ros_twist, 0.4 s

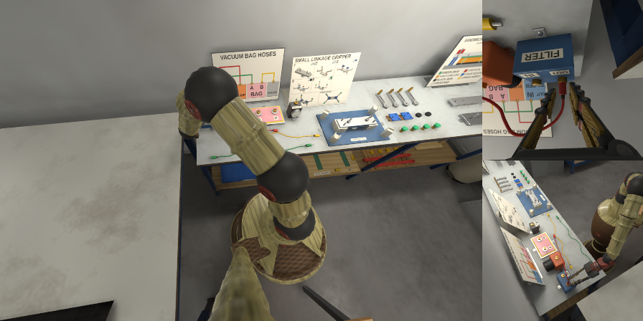R 735 212 131, 82 -25 -52, 29 96 0, 30. Camera 39 179 864, 40 -12 -91, -28 -96 1

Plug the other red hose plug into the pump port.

twist: {linear: {x: -0.091, y: -0.048, z: 0.057}, angular: {x: 0.13, y: 0.41, z: 0.40}}
gripper: {position: 0.030}
